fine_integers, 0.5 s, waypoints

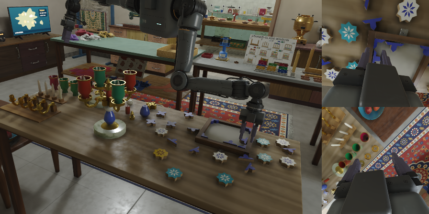R 405 -474 296, 31 -3 -95, -19 -98 -3, 94. L 71 672 56, 25 11 -96, 40 -92 0, 34. Base. Camera 953 1133 605, -59 -69 -42, -78 63 6
40490,-47351,29625,30853,-3026,4919,9400,7105,67169,5599,-29973,-6187,-4085,3434,0,0,0

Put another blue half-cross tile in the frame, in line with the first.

40491,-47306,29611,30855,-3027,4921,9400,16960,76661,5175,-31098,-3892,-192,4134,-14,-14,-1
